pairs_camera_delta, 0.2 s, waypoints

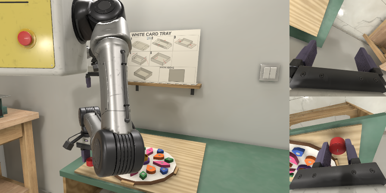R -210 245 754, -1 98 18, -93 -8 35, 36. L -245 -59 1016, -1 98 18, -100 -2 6, 94. Base. Camera 1290, 1 -98 -18

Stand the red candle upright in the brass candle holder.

R: position x=+32 y=-27 z=+5 rotation rx=-0.1 ry=+0.0 rz=-0.1 grip=-36 | L: position x=+0 y=+0 z=+0
